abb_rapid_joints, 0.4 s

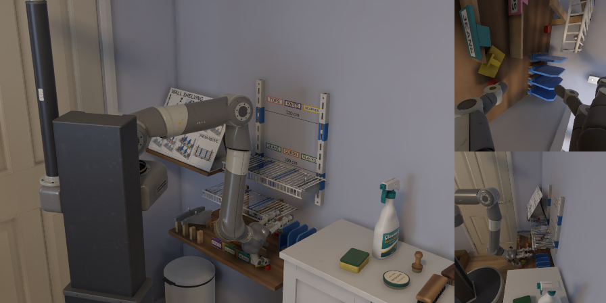R joints 41 82 -7 111 9 -81 28, 476 -372 83, 70 -41 -59, 50 -30 81, 95, tips 0 -59 176, 30 125 157, 0 60 178, -30 125 157. Torso joints 931. Base. Camera -1366 -697 1131, 91 25 -34, 26 -97 0
MoveAbsJ [40.6,81.8,-7.1,111.4,9.0,-80.9,27.6], vmax, fine, tool0;
g_MoveTo 95.5;
Set_thumb [0.0,-58.7,176.1];
Set_index [30.3,124.6,157.0];
Set_middle [0.0,60.0,178.2];
Set_ring [-30.3,124.6,157.0];
Set_torso [931.3];
Set_base [0.0,0.0,0.0];

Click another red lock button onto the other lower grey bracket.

MoveAbsJ [43.4,82.7,-7.5,114.3,8.5,-85.8,28.0], vmax, fine, tool0;
g_MoveTo 107.9;
Set_thumb [0.0,-71.2,175.3];
Set_index [30.3,124.6,156.5];
Set_middle [0.0,60.7,178.3];
Set_ring [-30.3,124.5,156.8];
